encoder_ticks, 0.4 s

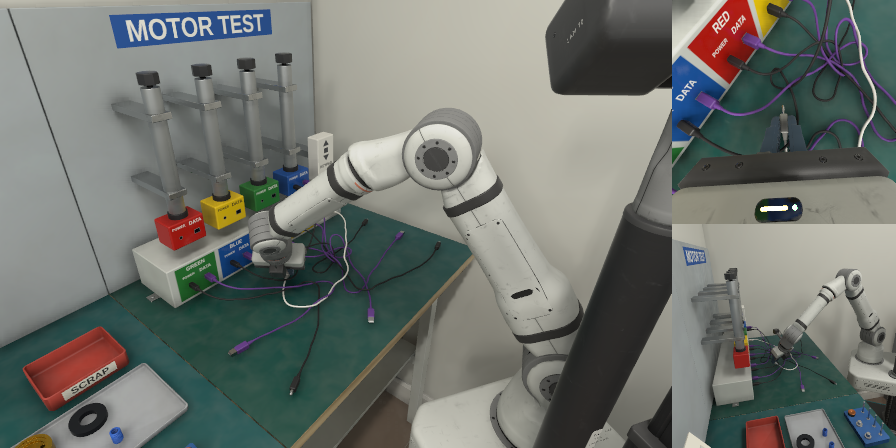R joints -49 30 100 -48 48 104, 534 357 37, 54 -22 -81, -38 -92 0, 11. Torso joints 329. Base. Camera -268 484 616, 83 -26 -49, -30 -95 0
1490,2386,3189,1503,2600,3231,11,329,0,0,2048

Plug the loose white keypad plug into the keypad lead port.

1498,2338,3215,1379,2700,3350,0,329,0,0,2048
